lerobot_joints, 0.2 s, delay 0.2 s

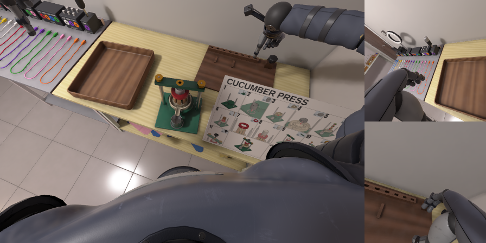R joints 88 63 -105 90 51 -71 92, 584 -465 172, 0 1 -100, 61 -79 -1, 57, tips 15 11 124, 24 83 125, 6 83 125, -10 40 66, -21 39 60. L joints 96 54 -68 108 67 -99 62, 552 269 430, 1 0 -100, -97 -26 -1, 96, tips 15 12 123, 21 -106 124, 4 -106 125, -13 -107 122, -28 -104 102. Torso joints 766. Base. Head -12 66. Camera 108 -13 654, 40 -8 -91, -21 -98 0
{"right_j1.pos": 88.4, "right_j2.pos": 63.3, "right_j3.pos": -105.1, "right_j4.pos": 90.3, "right_j5.pos": 50.8, "right_j6.pos": -70.5, "right_j7.pos": 92.0, "right_grip.pos": 59, "right_thumb_x.pos": 15.2, "right_thumb_y.pos": 10.7, "right_thumb_z.pos": 124.3, "right_index_x.pos": 24.0, "right_index_y.pos": 82.5, "right_index_z.pos": 125.3, "right_middle_x.pos": 6.3, "right_middle_y.pos": 82.9, "right_middle_z.pos": 125.5, "right_ring_x.pos": -9.8, "right_ring_y.pos": 39.9, "right_ring_z.pos": 65.7, "right_little_x.pos": -21.4, "right_little_y.pos": 38.6, "right_little_z.pos": 59.8, "left_j1.pos": 95.9, "left_j2.pos": 54.3, "left_j3.pos": -68.3, "left_j4.pos": 108.0, "left_j5.pos": 66.7, "left_j6.pos": -98.6, "left_j7.pos": 61.8, "left_grip.pos": 100, "left_thumb_x.pos": 15.1, "left_thumb_y.pos": 12.0, "left_thumb_z.pos": 123.1, "left_index_x.pos": 21.1, "left_index_y.pos": -105.7, "left_index_z.pos": 124.2, "left_middle_x.pos": 4.0, "left_middle_y.pos": -106.2, "left_middle_z.pos": 125.3, "left_ring_x.pos": -12.5, "left_ring_y.pos": -106.9, "left_ring_z.pos": 121.5, "left_little_x.pos": -28.1, "left_little_y.pos": -104.4, "left_little_z.pos": 102.2, "t1.pos": 766.1, "forward.pos": 0.0, "left.pos": 0.0, "turn_left.pos": 0.0, "pan.pos": -12.0, "tilt.pos": 66.1}

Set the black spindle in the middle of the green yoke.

{"right_j1.pos": 84.4, "right_j2.pos": 60.6, "right_j3.pos": -106.5, "right_j4.pos": 69.9, "right_j5.pos": 55.1, "right_j6.pos": -58.9, "right_j7.pos": 83.9, "right_grip.pos": 59, "right_thumb_x.pos": 15.4, "right_thumb_y.pos": 10.5, "right_thumb_z.pos": 124.3, "right_index_x.pos": 23.9, "right_index_y.pos": 82.7, "right_index_z.pos": 125.3, "right_middle_x.pos": 6.5, "right_middle_y.pos": 83.0, "right_middle_z.pos": 125.5, "right_ring_x.pos": -9.9, "right_ring_y.pos": 40.2, "right_ring_z.pos": 65.4, "right_little_x.pos": -21.2, "right_little_y.pos": 38.6, "right_little_z.pos": 59.9, "left_j1.pos": 95.8, "left_j2.pos": 54.3, "left_j3.pos": -68.4, "left_j4.pos": 108.1, "left_j5.pos": 66.6, "left_j6.pos": -98.5, "left_j7.pos": 61.8, "left_grip.pos": 100, "left_thumb_x.pos": 15.1, "left_thumb_y.pos": 12.0, "left_thumb_z.pos": 123.1, "left_index_x.pos": 21.1, "left_index_y.pos": -105.7, "left_index_z.pos": 124.2, "left_middle_x.pos": 4.0, "left_middle_y.pos": -106.2, "left_middle_z.pos": 125.3, "left_ring_x.pos": -12.5, "left_ring_y.pos": -106.9, "left_ring_z.pos": 121.5, "left_little_x.pos": -28.1, "left_little_y.pos": -104.4, "left_little_z.pos": 102.2, "t1.pos": 767.8, "forward.pos": 0.0, "left.pos": 0.0, "turn_left.pos": 0.0, "pan.pos": -12.1, "tilt.pos": 66.0}
